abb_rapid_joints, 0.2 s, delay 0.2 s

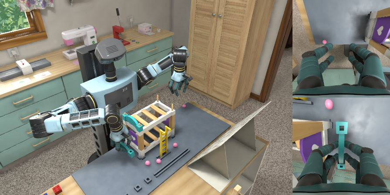R joints 129 59 -109 118 -61 88 -39, 391 -186 107, -1 15 -99, 10 -98 -15, 6, tips 19 -10 130, 19 12 131, -19 12 131, -19 -11 130. L joints 144 65 -106 116 -55 109 -37, 346 258 200, 0 0 -100, -3 -100 0, 38, tips 19 27 131, 19 -27 131, -19 -27 131, -19 27 131. Torso joints 446. Base. Camera 1069 -591 923, -63 53 -57, 66 75 -4
T_ROB_R: MoveAbsJ [128.7,59.2,-108.5,118.0,-60.6,87.6,-39.3], vmax, fine, tool0;
T_ROB_R: g_MoveTo 6.2;
T_ROB_R: Set_thumb [18.8,-10.1,129.8];
T_ROB_R: Set_index [18.6,12.3,130.6];
T_ROB_R: Set_middle [-18.6,11.6,131.0];
T_ROB_R: Set_ring [-18.6,-10.8,130.3];
T_ROB_L: MoveAbsJ [143.8,64.8,-105.9,115.9,-54.8,109.5,-37.5], vmax, fine, tool0;
T_ROB_L: g_MoveTo 38.1;
T_ROB_L: Set_thumb [18.6,26.9,130.9];
T_ROB_L: Set_index [18.6,-27.4,131.1];
T_ROB_L: Set_middle [-18.6,-27.2,131.1];
T_ROB_L: Set_ring [-18.6,27.0,131.3];
Set_torso [446.0];
Set_base [0.0,0.0,0.0];

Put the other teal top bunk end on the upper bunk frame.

T_ROB_R: MoveAbsJ [139.1,46.6,-100.4,97.0,-46.8,104.1,-39.8], vmax, fine, tool0;
T_ROB_R: g_MoveTo 0.0;
T_ROB_R: Set_thumb [18.8,2.6,124.2];
T_ROB_R: Set_index [18.6,-8.8,120.0];
T_ROB_R: Set_middle [-18.6,-10.4,119.7];
T_ROB_R: Set_ring [-18.6,9.1,120.4];
T_ROB_L: MoveAbsJ [143.8,64.9,-105.9,115.8,-54.8,109.5,-37.5], vmax, fine, tool0;
T_ROB_L: g_MoveTo 38.3;
T_ROB_L: Set_thumb [18.6,26.8,131.0];
T_ROB_L: Set_middle [-18.6,-27.5,130.8];
T_ROB_L: Set_ring [-18.6,27.8,131.2];
Set_base [0.2,0.0,0.0];
